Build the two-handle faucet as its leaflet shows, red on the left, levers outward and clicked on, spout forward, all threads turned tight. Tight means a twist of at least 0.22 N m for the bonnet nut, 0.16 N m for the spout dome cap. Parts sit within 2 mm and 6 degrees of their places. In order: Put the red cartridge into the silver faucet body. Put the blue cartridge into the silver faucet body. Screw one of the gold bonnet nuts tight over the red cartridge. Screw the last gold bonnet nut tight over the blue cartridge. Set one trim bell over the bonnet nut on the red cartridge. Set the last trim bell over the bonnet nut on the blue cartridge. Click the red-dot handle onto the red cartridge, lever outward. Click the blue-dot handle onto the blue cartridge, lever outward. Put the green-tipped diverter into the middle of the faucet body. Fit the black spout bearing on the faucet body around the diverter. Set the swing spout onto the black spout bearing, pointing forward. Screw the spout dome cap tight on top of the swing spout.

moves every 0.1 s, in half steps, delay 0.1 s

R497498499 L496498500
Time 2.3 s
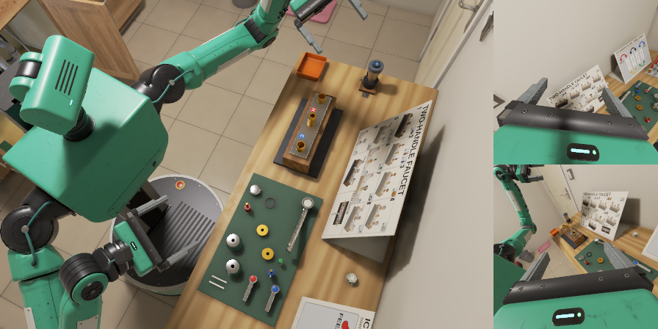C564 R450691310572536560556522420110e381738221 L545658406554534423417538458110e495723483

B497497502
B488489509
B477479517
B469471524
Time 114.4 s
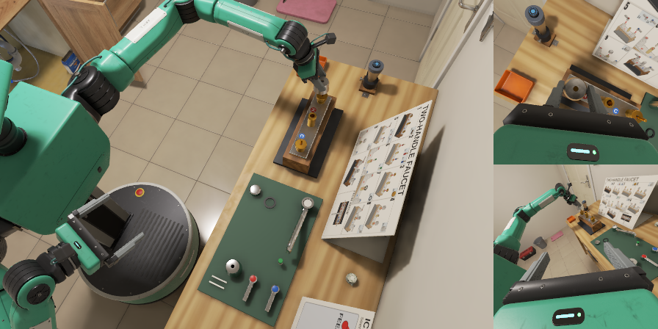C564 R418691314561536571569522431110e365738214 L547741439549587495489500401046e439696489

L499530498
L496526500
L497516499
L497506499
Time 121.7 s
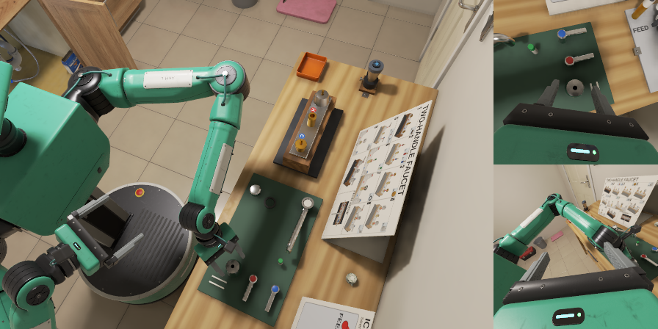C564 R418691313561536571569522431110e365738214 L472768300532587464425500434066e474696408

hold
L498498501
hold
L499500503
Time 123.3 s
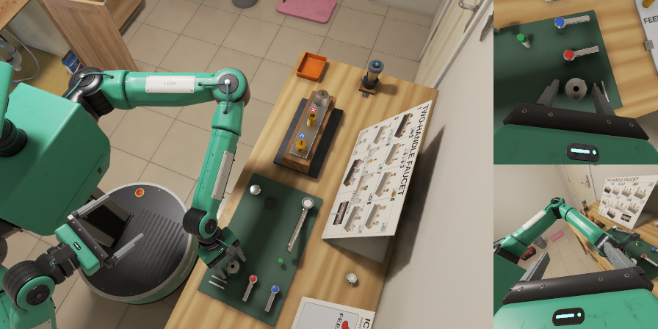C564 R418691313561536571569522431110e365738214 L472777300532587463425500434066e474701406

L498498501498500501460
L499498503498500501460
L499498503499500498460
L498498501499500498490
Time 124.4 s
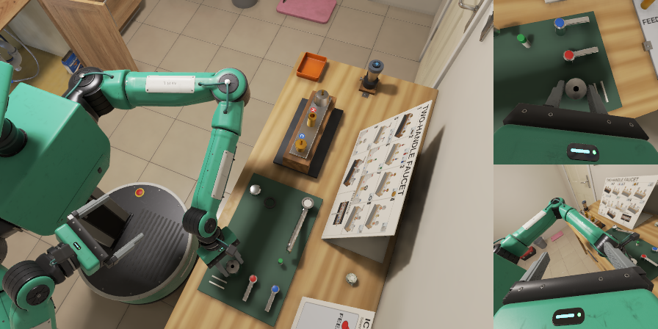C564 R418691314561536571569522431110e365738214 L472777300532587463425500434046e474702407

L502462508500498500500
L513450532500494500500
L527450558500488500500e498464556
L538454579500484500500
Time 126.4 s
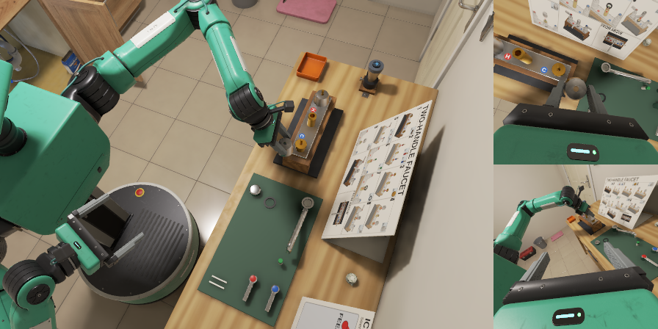C564 R418691314561536571569522431110e365738214 L515740385548587490480499402046e452689476

L515500533502494499500
L506504515502496499500
hold
hold
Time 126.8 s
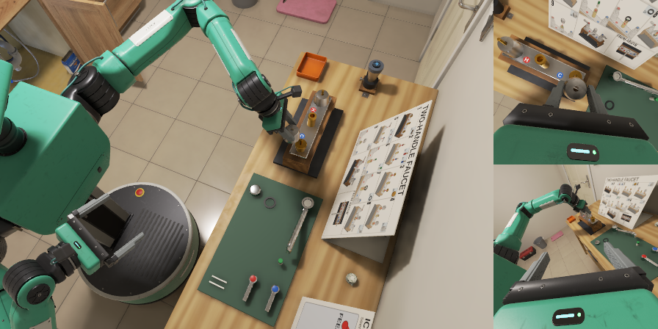C564 R418691314561536571569522431110e365738214 L519739393548587493486500401046e449691479

hold
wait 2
L496496497
hold
hold
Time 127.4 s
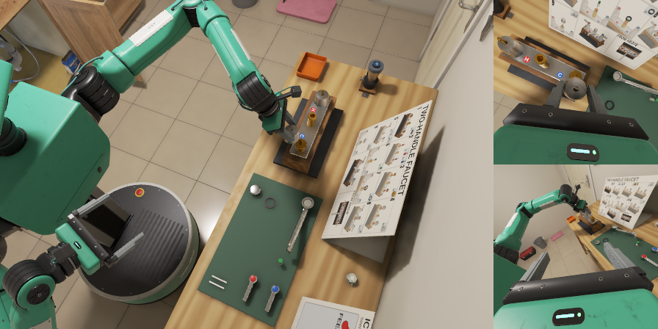C564 R418691314561536571569522431110e365738214 L519739393548587493487500401046e449691479

hold
L510498497
L525500496e514494483
L535506493e516492480
L536512494
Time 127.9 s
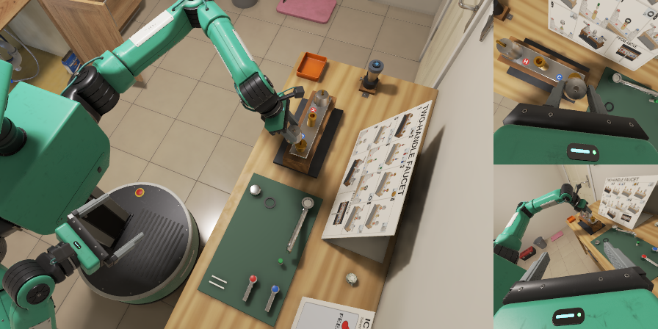C564 R418691314561536571569522431110e365738214 L522739393548587493487500401046e450690477

L521522497499500498500
L504532500
L496530502
L497522499
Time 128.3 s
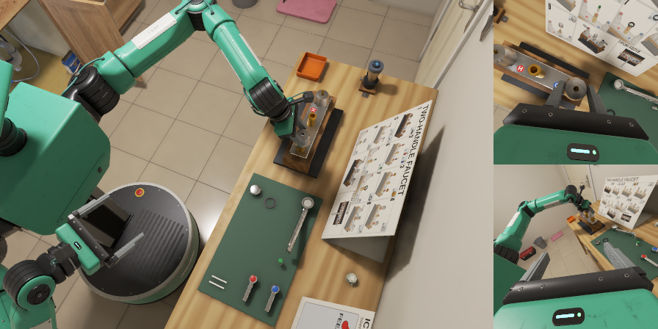C564 R418691314561536571569522431110e365738214 L527745392548587493487500401046e452691475

L497512499
L497502499
hold
hold
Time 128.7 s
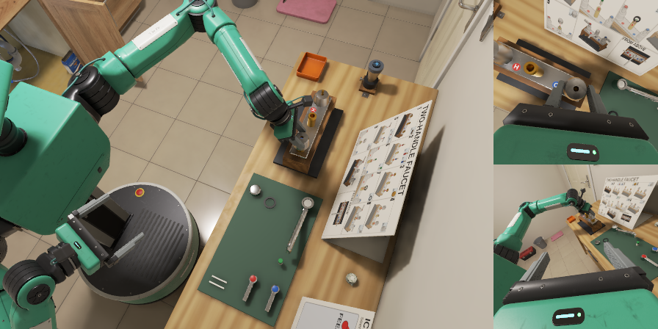C564 R418691314561536571569522431110e365738214 L527748392549587493487500401046e452692475

L497500499
L497504499
L497506499
L497506499
L497508499
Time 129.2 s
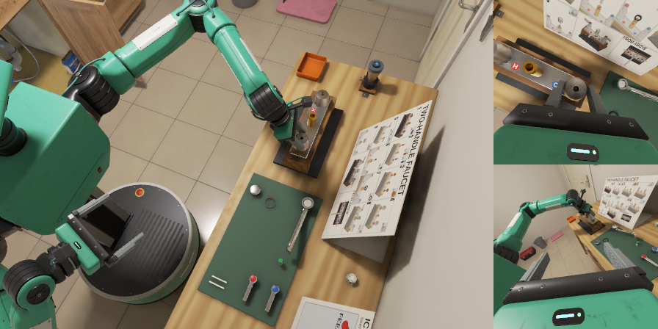C564 R418691314561536571569522431110e365738214 L527750392549587493487500401046e452693475

L497508499
L498508501
L498508501
L497508499
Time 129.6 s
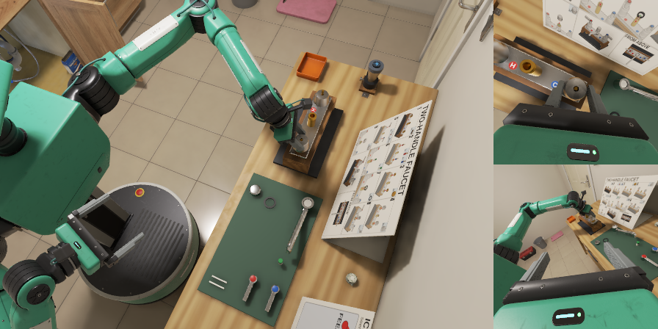C564 R418691314561536571569522431110e365738214 L527752392549587493487500401046e453693475

L497506499
L497506499
L497506499
L497508499
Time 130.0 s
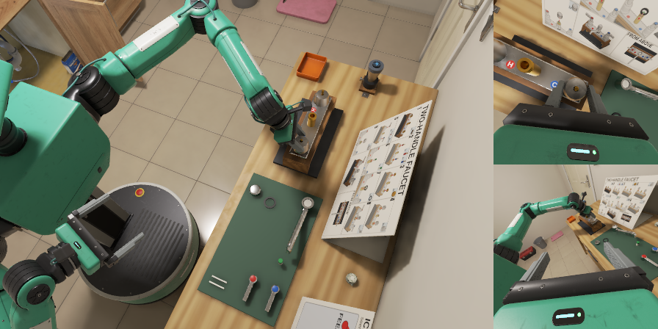C564 R418691314561536571569522431110e365738214 L527754392549587493487500401046e453694475

L497508499
L498508501
L498508501
L497504499
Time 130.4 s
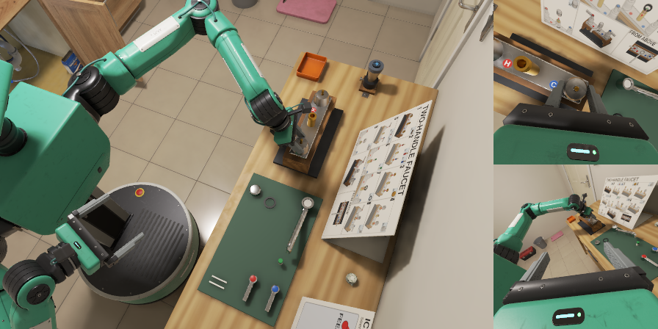C564 R418691314561536571569522431110e365738214 L527756392549587493487500401046e453695475

L497500499
hold
hold
L497500499500500500516
hold
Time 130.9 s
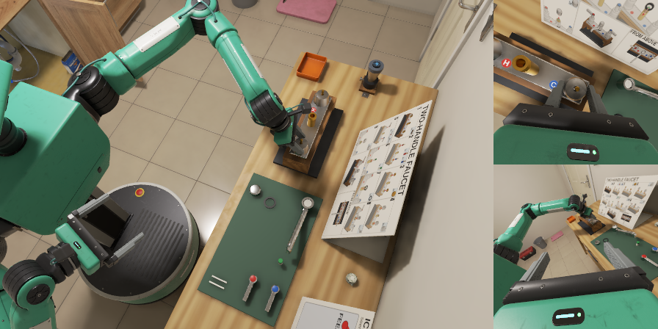C564 R418691314561536571569522431110e365738214 L527757392549587493487499401046e453695475

hold
hold
L497488499e503488494
L497470499
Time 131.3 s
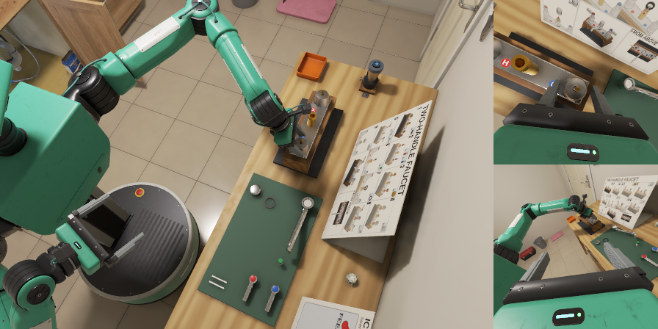C564 R418691314561536571569522431110e365738214 L527757392549587493487499401062e453695475

L495448496501498502482
L492428489501496502500
L484434463500488504500
L470468432501478511500
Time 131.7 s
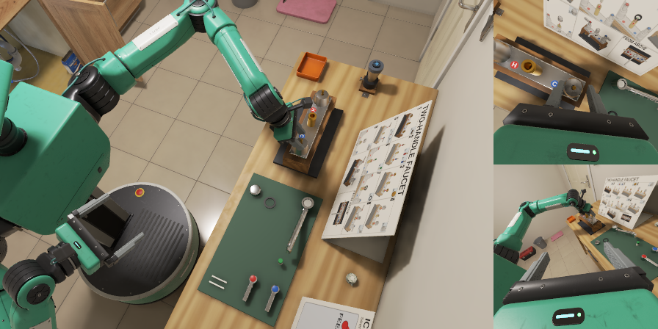C564 R418691314561536571569522431110e365738214 L526747391548587494488499401044e453691474

L462498409501472515500e555472409
L459516399501468515500
L457522400500468513500
L455526401499468514500
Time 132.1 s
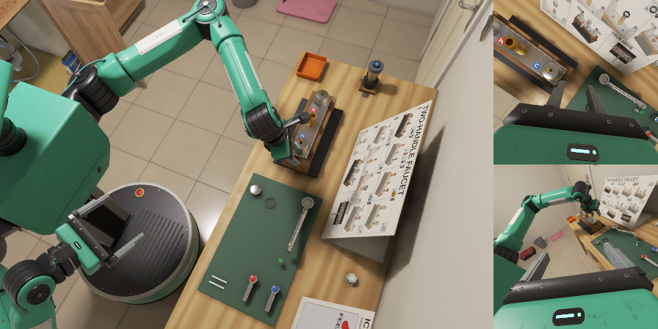C564 R418691314561536571569522431110e365738214 L519745373540592503508500400044e463686457

L458524402497468515500e537498396
L458524402496468514500
L457524400494468515500
L457524400493468513500
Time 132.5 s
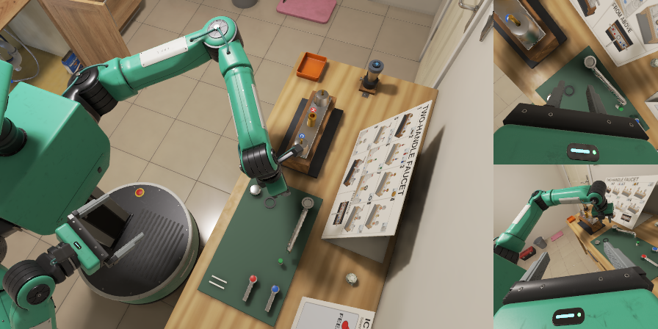C564 R418691314561536571569522431110e365738214 L510751351528595511533501406044e471686434

L458524402493468513500
L457524400492470511500
L458524402492470511500
L458522402491468512500
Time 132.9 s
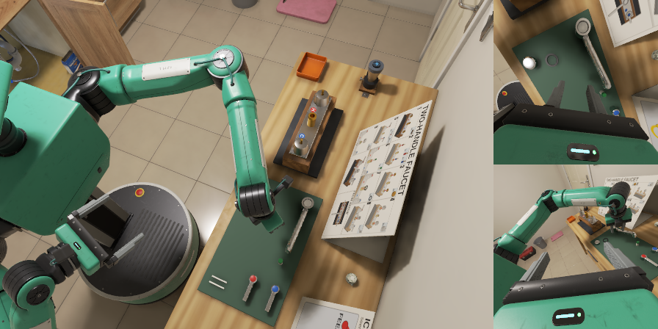C564 R418691314561536571569522431110e365738214 L501756329516598512555501416044e474690413

L460522401490468510500e493520408
L459524399489468508500
L462526405489470508500
L467532418490474507500
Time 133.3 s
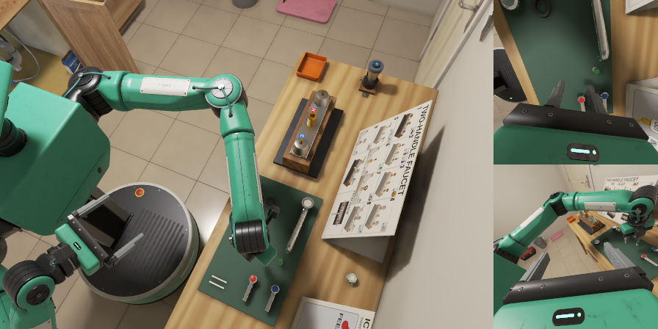C564 R418691314561536571569522431110e365738214 L492762306506600507574501433044e472695393

L477532442491482505500
L488532470494490501500
L495522491
L497510499
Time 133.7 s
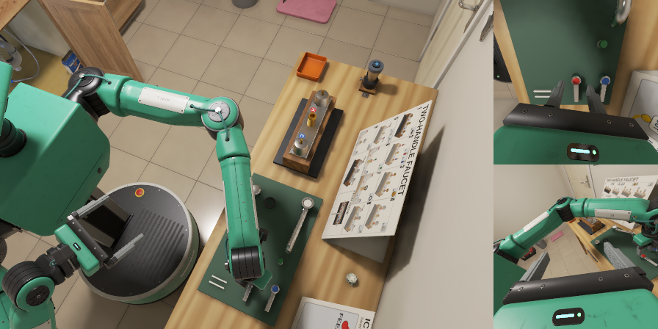C564 R418691313561536571569522431110e365738214 L487769292501600503583501444044e470701382

hold
hold
hold
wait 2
L501498506
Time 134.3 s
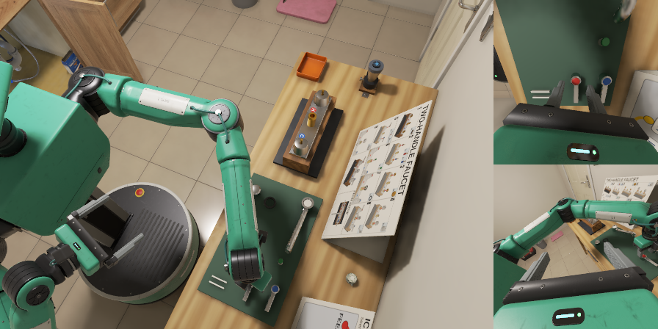C564 R418691313561536571569522431110e365738214 L487771292501600502583500444044e470702381

hold
hold
hold
L499510503499500503500
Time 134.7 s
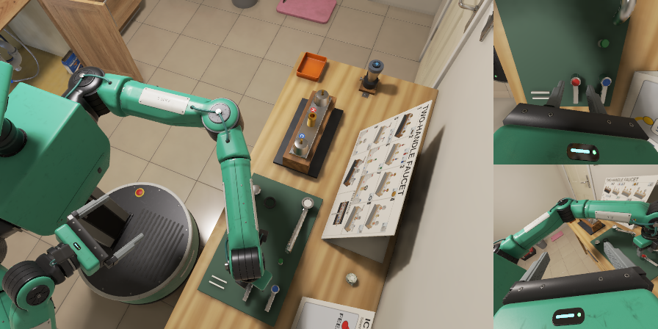C564 R418691313561536571569522431110e365738214 L487771292501600502583500444044e470702382

L499522503
L499532503
L499534503
L499530503
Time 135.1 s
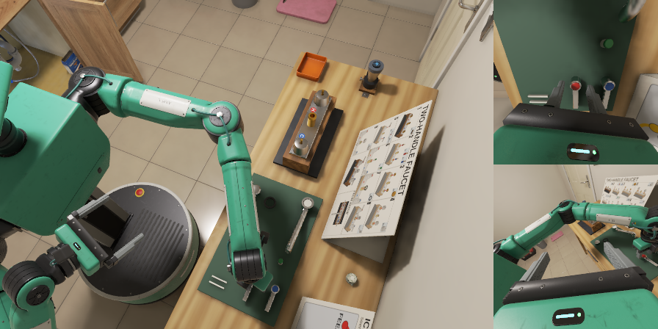C564 R418691313561536571569522431110e365738214 L487776293500600502583501444044e470704382

L501522502
L499512503
hold
hold
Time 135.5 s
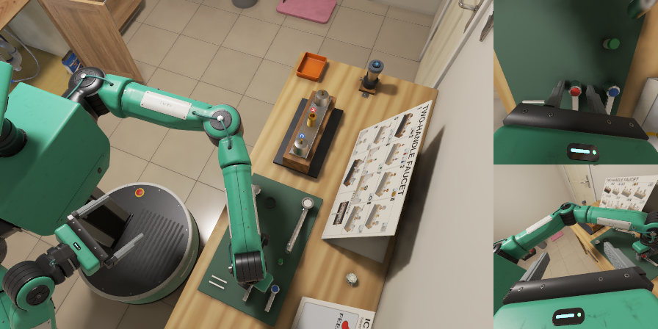C564 R418691313561536571569522431110e365738214 L487781293500600502583501444044e469707381

L498498501499500498460
L498498501500500500460
L499498503500500500460
hold
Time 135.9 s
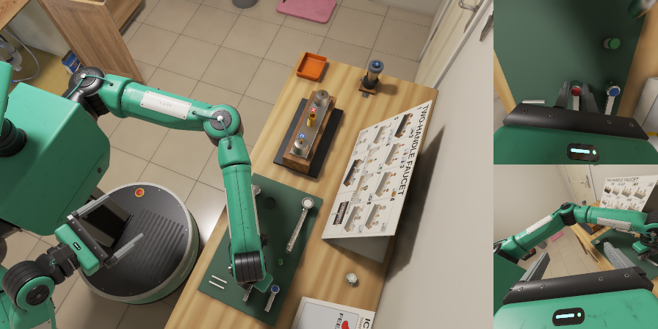C564 R418691313561536571569522431110e365738214 L487781293500600502583501444023e469707381

hold
hold
L499480503
L499458503
L499434503
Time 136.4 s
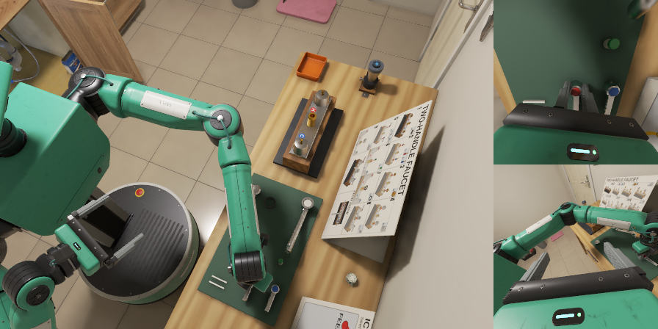C564 R418691313561536571569522431110e365738214 L487780293501600502583501444023e470707381

L499416503
L498402505500502500500
L501396511500506500500
L509404529500516500500
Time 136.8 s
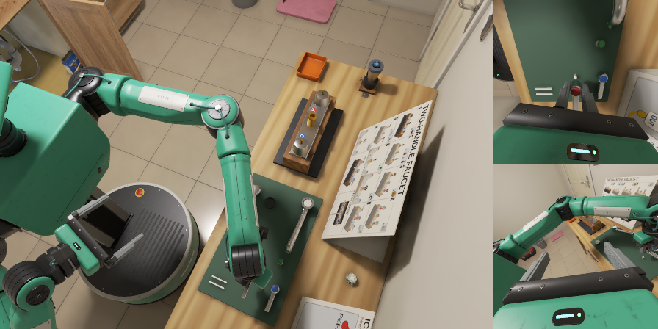C564 R418691313561536571569522431110e365738214 L487762293501600502583500444023e470698383

L517418548500526500500
L523444558498532501500
L524468562500536500500
L523484563500538500500
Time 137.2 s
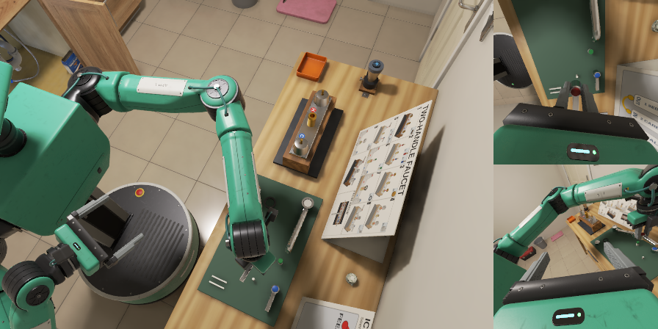C564 R418691313561535571569522431110e365738214 L491745301501600501571500430023e471689392

L522492561500536500500
L524498562500536500500
L524498562500536500500
L524498565500538500500
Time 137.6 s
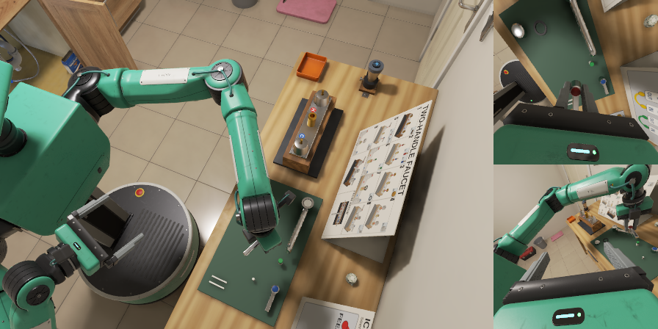C564 R418691314561536571569522431110e365738214 L496743314501600501549500413023e473689404

L523498563500536500500
L522498561501536502500
L523496563500536500500
L522496561500536500500
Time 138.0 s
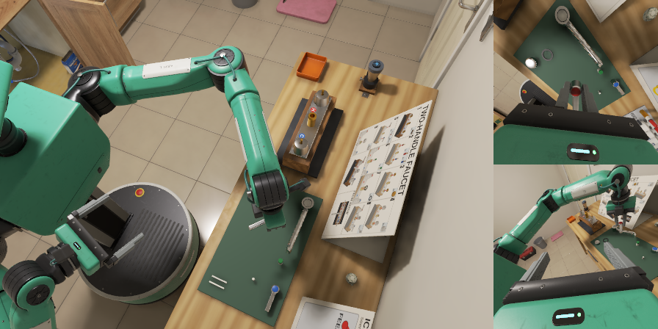C564 R418691314561536571569522431110e365738214 L502743328500600501522501402023e474691416

L523496563500536500500
L524498560500536500500
L524498560500536500500e493502542
L522496561500538500500e492498541
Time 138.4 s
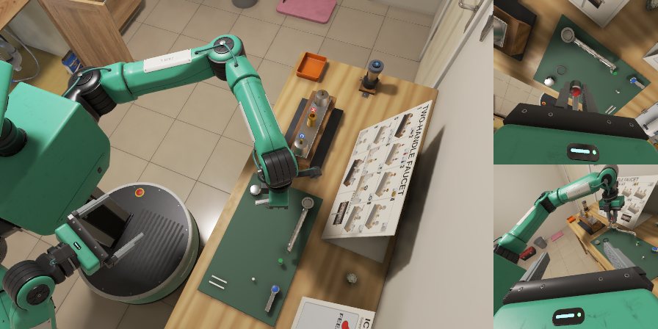C564 R418691314561536571569522431110e365738214 L507743342500600500494500400023e473692428

L522496561500538500500
L523498563500536500500
L524498562500536500500
L524496560500536500500
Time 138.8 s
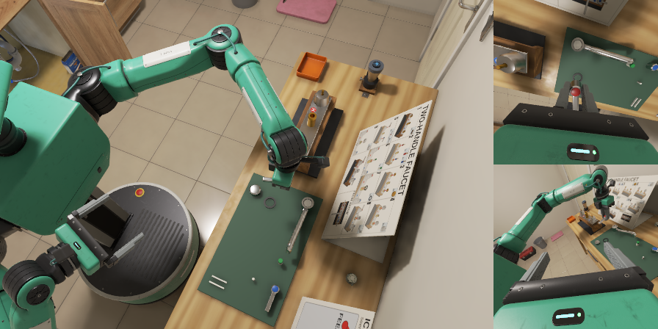C564 R418691314561536571569522431110e365738214 L513743355500600500466500406023e471692438

L522496561502538499500
L522496561502538499500
L522498561500536500500
L523498563500536500500
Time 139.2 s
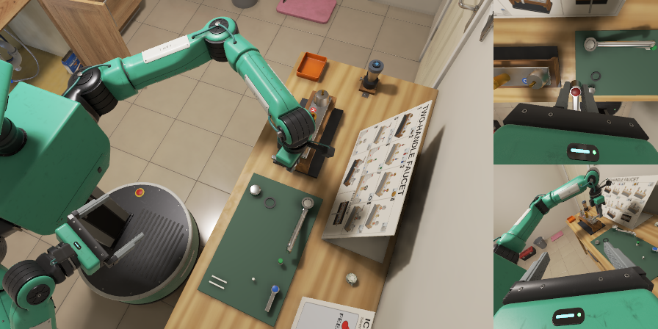C564 R418691314561536571569522431110e365738214 L518743368500600501441501420023e468693446

L522498561500536500500
L522496561500538500500
L522496561500538500500
L521498559502536499500
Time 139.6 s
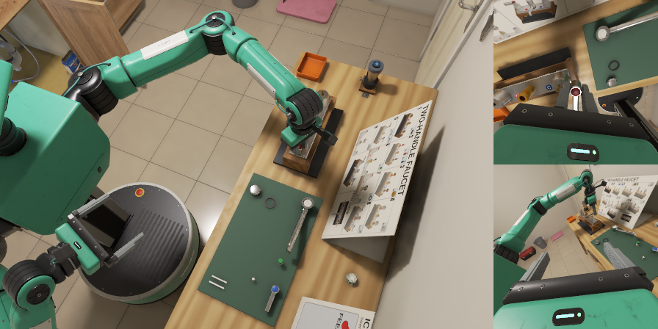C564 R418691314561536571569522431110e365738214 L524743382500600500420500440023e466695454

L522498561502536499500
L524496560500536500500e488498520
L522496561500536500500e491494516
L521496559500538500500
